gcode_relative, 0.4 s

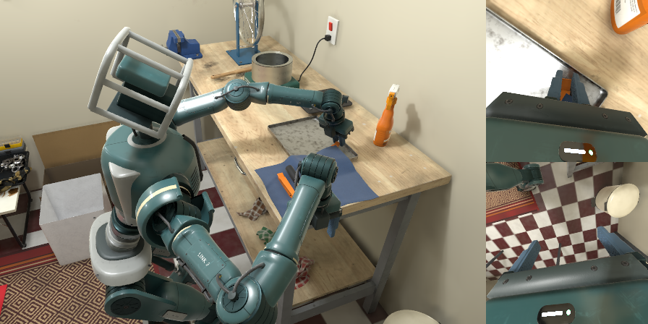R 338 -354 975, 0 0 -100, 100 -1 0, 110. L 686 55 911, 39 16 -91, 38 -93 0, 19. Base. Camera 0 -842 1647, 26 75 -61, 94 -34 -1

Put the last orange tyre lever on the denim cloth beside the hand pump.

T2 G91 G1 X5.3 Y6.7 Z6.5 A0.0 B0.0 C0.0 S14.3
